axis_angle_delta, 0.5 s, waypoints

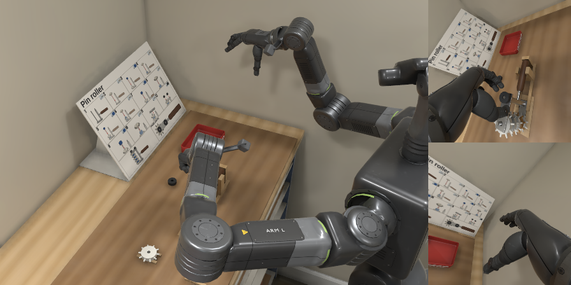R 597 -182 331, 38 -1 -92, 92 0 38, 96, tips 15 -12 123, 21 106 124, 4 106 125, -13 107 122, -28 104 102. L 471 175 165, 0 1 -100, -83 56 0, 40, tips 15 -19 124, 23 -74 125, 6 -74 126, -10 -40 66, -21 -39 60. Base. Camera -148 914 1100, 47 -61 -64, -78 -62 1

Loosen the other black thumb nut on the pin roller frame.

right position: 0.0 -0.1 0.0; rotation: 0.18 0.98 -0.08 0.3; thumb: 0.0 0.0 0.0; index: 0.0 0.0 0.0
left position: 0.0 0.0 -0.9; rotation: 0.00 0.01 -1.00 37.0; gripper: 4.0; thumb: 0.0 0.0 0.0; middle: 0.0 0.0 0.0; ring: 0.0 0.0 0.0; little: 0.0 0.0 0.0
base: 0.0 0.0 0.0
